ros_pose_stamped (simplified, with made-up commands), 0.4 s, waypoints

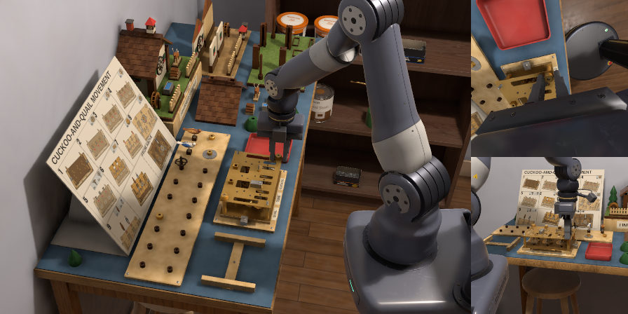R 304 -291 83, 0 0 -100, -99 16 1, 21. Camera 461 956 1160, -3 -76 -65, -100 3 0
pose: {position: {x: 0.3040, y: -0.2913, z: 0.0833}, orientation: {x: 0.648, y: -0.762, z: -0.003, w: 0.001}}
gripper: {position: 0.0209}

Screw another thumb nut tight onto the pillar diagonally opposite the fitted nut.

pose: {position: {x: 0.3047, y: -0.2915, z: 0.0835}, orientation: {x: 0.929, y: -0.371, z: -0.004, w: 0.001}}
